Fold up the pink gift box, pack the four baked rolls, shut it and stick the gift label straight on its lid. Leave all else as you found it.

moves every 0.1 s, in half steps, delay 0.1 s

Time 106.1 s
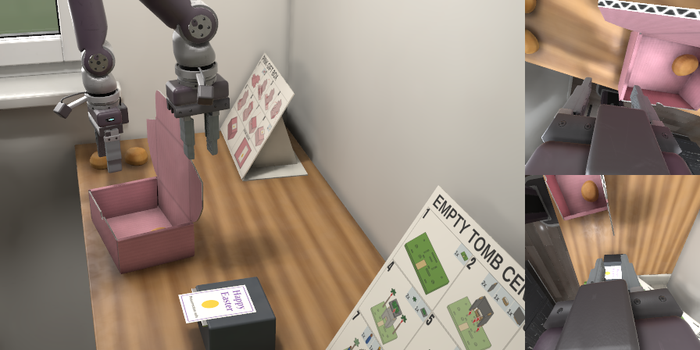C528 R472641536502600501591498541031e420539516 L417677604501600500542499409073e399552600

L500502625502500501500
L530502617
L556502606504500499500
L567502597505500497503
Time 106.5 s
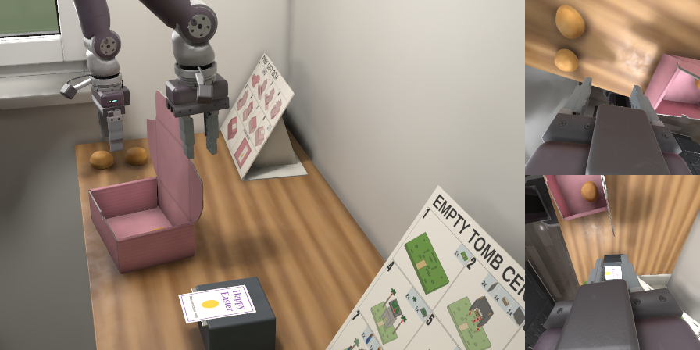C528 R472641537502600501591498541031e420539516 L416678629501600499543499410073e395555617

L572502595
L572500593503500497500
L572502593504500495500
L563516582
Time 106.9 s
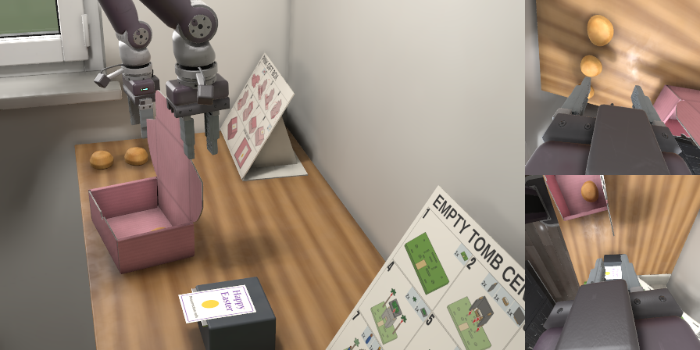C528 R472641537502600501591498541031e420539516 L431679648502600500543499410076e396564626

L549538565
L532550541
L513548519
L503532505503500497500
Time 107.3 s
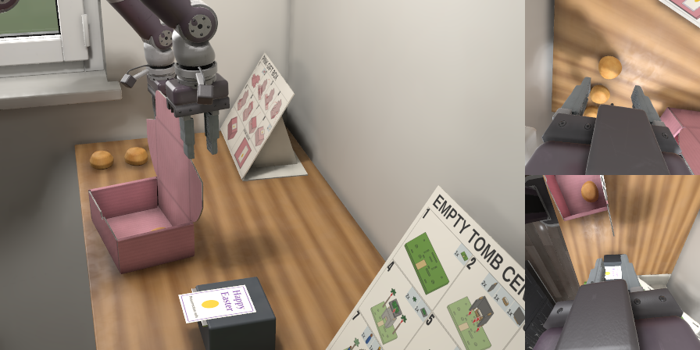C528 R472641537502600501591498541031e420539516 L442685662503600501543499410076e400579631

hold
L499502498
hold
hold
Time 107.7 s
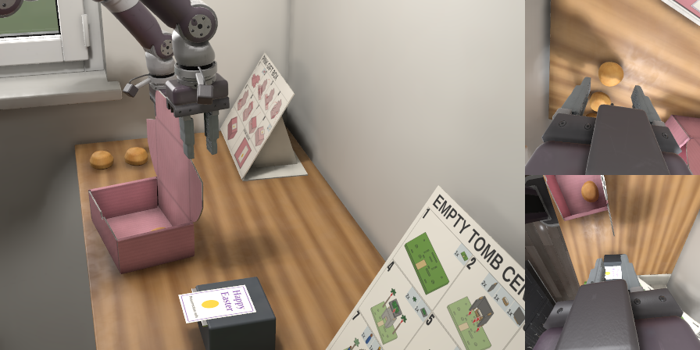C528 R472640537502600501591498541031e420539516 L442690662504600502543500410076e400583632

L499512502
L499530504501500498500
L498552506
L498564506503500497500
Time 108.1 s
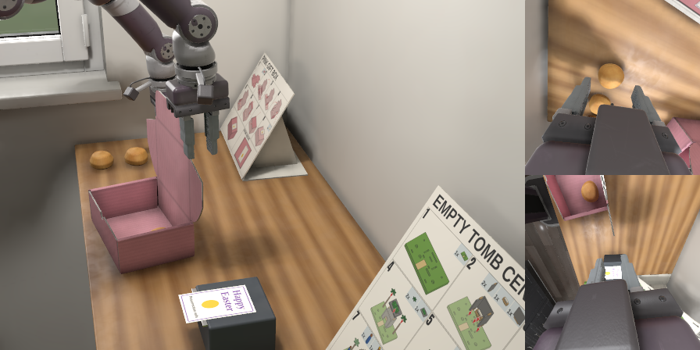C528 R472641537502600501591498541031e420539516 L443693663504600502543500410076e400586632

L499554504
L500532500501500498489
L501512498
hold
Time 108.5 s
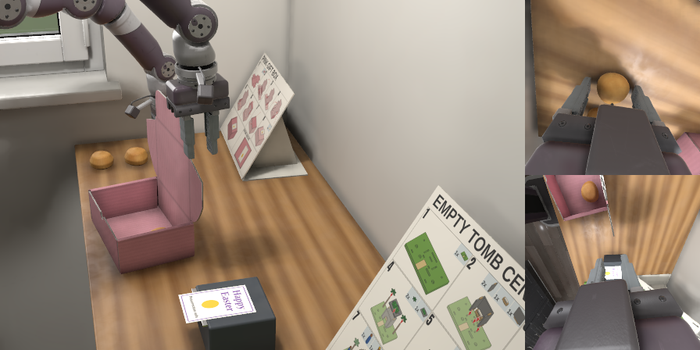C528 R472641537502600501591498541031e420539516 L443703664505600503543500410076e401596633

L498498499
L498498499502500501482
hold
L499494498500500500500
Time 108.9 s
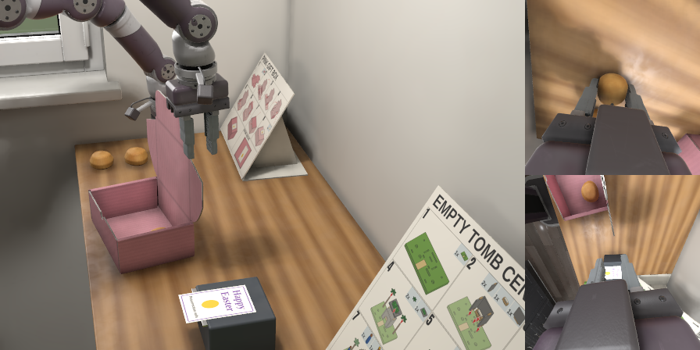C528 R472641537502600501591498541031e420539516 L443704664505600503543500410047e401597633

L499480498
L499458498
L497426497
L492404491
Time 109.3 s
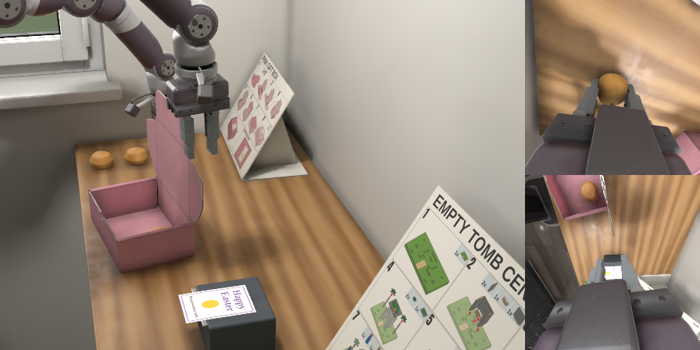C528 R472641537502600501591498541031e420539516 L443701664505600503543500410047e401593633

L477406472
L461428449
L443458426
L432482413497500503500
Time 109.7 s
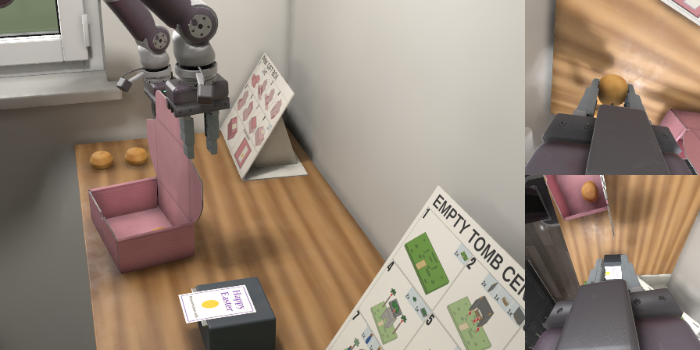C528 R472641537501600501591498541031e420539516 L439683659506600503543500410047e398573630

L426494407
Re502504501 L426498405497500503500e499454468
L426500405499500504500
L429500402499500504500
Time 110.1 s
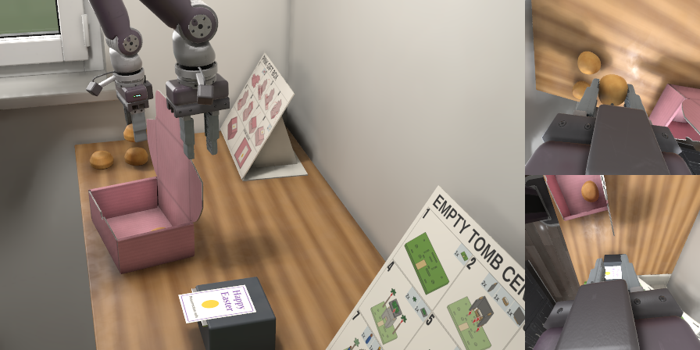C528 R472641537501600501591499541031e420539516 L425681641505600502543500410047e396561623

L445500392497500503500
L464498383497500503500
L495500377497500503500
L524500378
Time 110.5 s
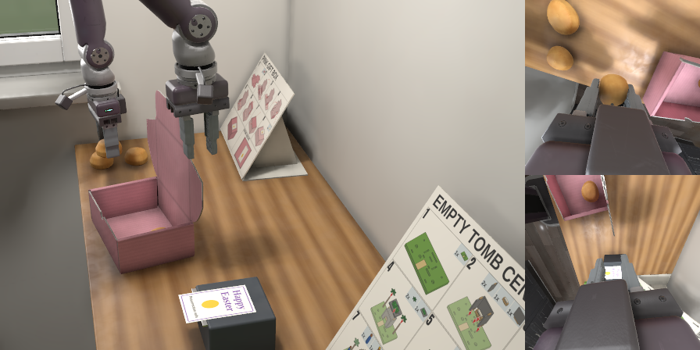C528 R472641537501600501591498541031e420540516 L413681620503600502543500410047e398555612

L555502387499500504500
L577502398499500504500
L585504411
L581504424498500501500
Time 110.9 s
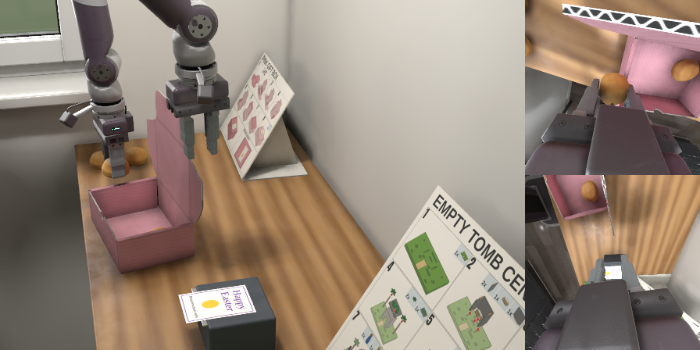C528 R472641536502600501591498541031e420540516 L423682597501600502543501410047e404557594

L565502444
L543500463
L520500481
hold
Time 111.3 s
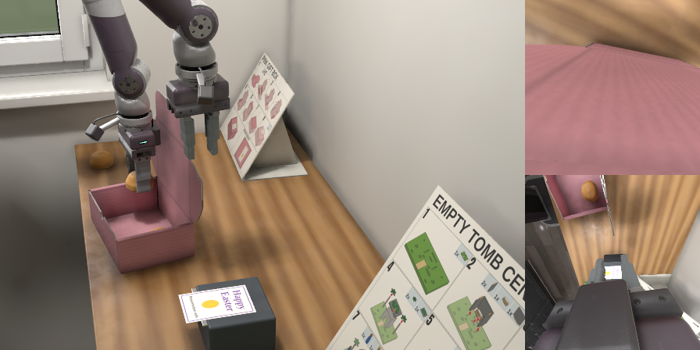C528 R472641536502600501591498541031e420539516 L436682585499600501543501410047e408561585

L501498498498500499500
hold
hold
hold
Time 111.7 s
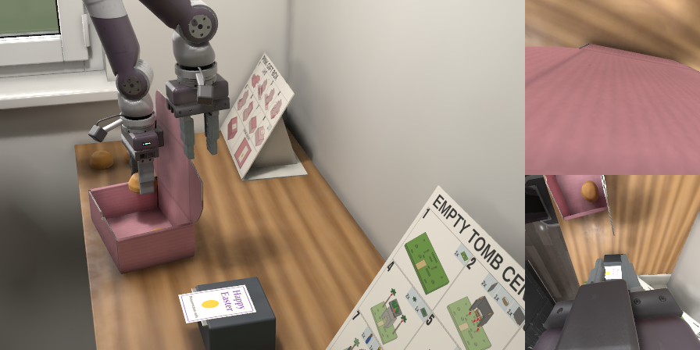C528 R472641536502600501591498541031e420539516 L438682584500600500543500410047e408561584

hold
L498500501
L497500503
hold
hold
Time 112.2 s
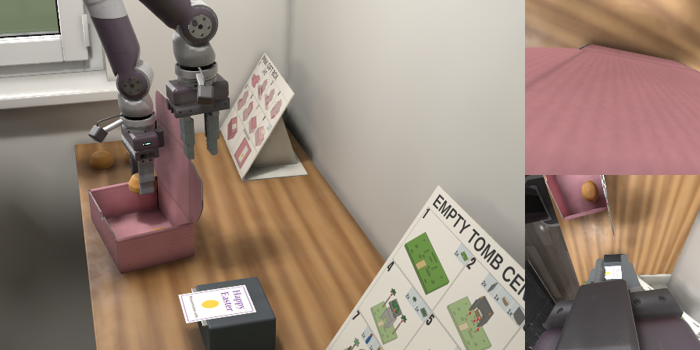C528 R472641536501600501591498541031e420539516 L437683584500600500543500410047e408562584

hold
L498510499
L498528499
L496554499
L496572499
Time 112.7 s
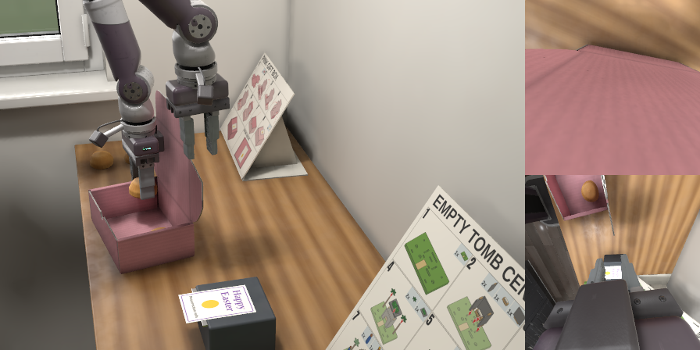C528 R472641536502600501591498541031e420539516 L438687584500600500543500410047e409564584

L496574499
L496562501
L496540501
L498524499501500498503
